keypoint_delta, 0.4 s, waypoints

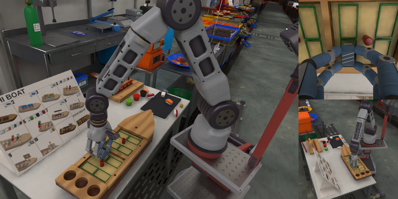R -138 609 568, 1 100 2, -47 3 -88, 23, tips 18 -20 146, 18 19 146, -18 19 146, -18 -20 146. Base. Camera 1507, 5 52 85, 100 -10 0

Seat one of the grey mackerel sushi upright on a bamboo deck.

R500502500502500505498500495t500497500i500502500m500503500r500497500 B500500500
